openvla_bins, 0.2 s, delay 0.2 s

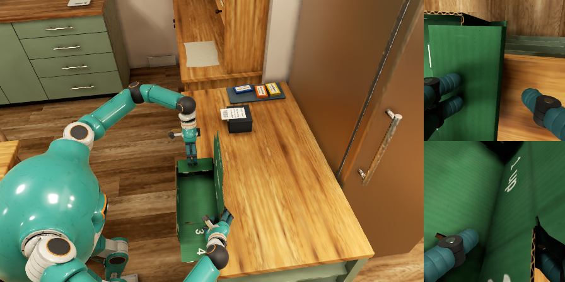R 22 276 1166, 3 -30 95, 80 -56 -20, 30, tips 0 -23 145, 12 24 147, -12 24 147. L -81 71 1306, 6 88 47, -8 -46 88, 55, tips 0 34 145, 12 -38 147, -12 -37 147. Base. Camera 1898, -3 -71 -71

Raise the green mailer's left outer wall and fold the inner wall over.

128 128 128 128 128 128 88 128 128 128 128 128 128 128 128 128 132 130 120 125 132 128 65 128 123 128 128 134 128 128 131 128 128 128 128
